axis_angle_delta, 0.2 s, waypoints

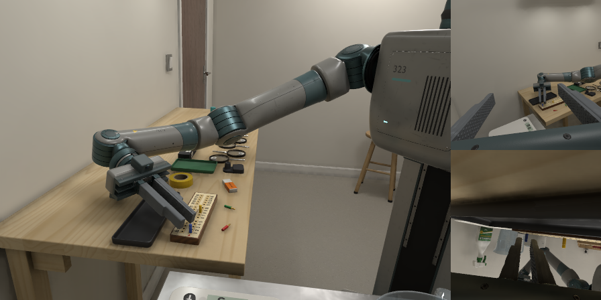R 679 -48 40, -40 86 -31, -91 -42 0, 17. L 505 320 295, 58 -81 -7, -82 -58 -1, 128. Camera 836 433 348, -42 -85 -32, -90 44 3

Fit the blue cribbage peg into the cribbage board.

right position: 1.0 -2.1 3.9; rotation: -0.79 -0.61 0.09 0.1; gripper: 4.0
left position: 0.0 0.0 0.0; rotation: 0.71 -0.71 0.00 0.1
